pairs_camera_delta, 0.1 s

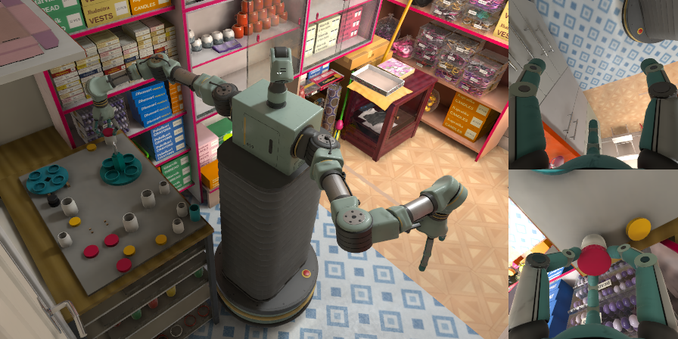R -663 -173 1850, -4 71 70, -93 -28 23, 43, tips 0 -28 145, 27 15 146, -25 15 145. L 509 230 1249, -3 71 71, -75 -48 45, 142, tips 0 82 147, 71 -41 147, -71 -41 147. Base. Camera 1270, 3 -71 -70

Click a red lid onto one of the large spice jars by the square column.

R: position x=+0 y=+9 z=+8 rotation rx=+0.2 ry=+0.3 rz=-0.5 grip=-15 thumb thumb_x=+0 thumb_y=+28 thumb_z=-14 index index_x=-37 index_y=-23 index_z=-25 middle middle_x=+36 middle_y=-21 middle_z=-24 | L: position x=-2 y=-1 z=-1 rotation rx=-0.1 ry=+0.1 rz=-0.1 | base forward=+0 left=+0 turn_left=+0.0
